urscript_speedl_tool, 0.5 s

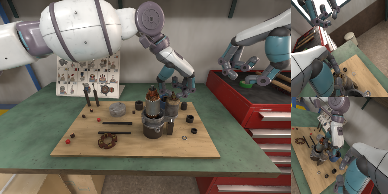R 248 138 308, 0 100 0, -52 0 86, 7, tips 24 39 134, 26 78 136, 9 54 93. L 101 237 395, -8 100 0, -100 -8 4, 3, tips 23 -40 133, 28 -74 135, 9 -54 83. Base. Camera 435, 0 52 86, 100 0 0

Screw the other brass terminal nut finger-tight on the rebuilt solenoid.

speedl(in_tool([0.000, 0.000, 0.000, 0.00, 0.00, 0.00]), a=5) # right
rq_move(241) # right
set_thumb([0.000, 0.000, 0.000]) # right
set_index([0.000, 0.000, 0.000]) # right
set_middle([0.000, 0.000, 0.000]) # right
speedl(in_tool([0.000, 0.004, -0.002, 0.01, 0.01, -1.17]), a=5) # left
rq_move(248) # left
set_thumb([0.001, -0.002, 0.000]) # left
set_index([0.000, -0.002, 0.000]) # left
set_middle([0.000, 0.000, 0.004]) # left
set_base([0.000, 0.000, 0.000])
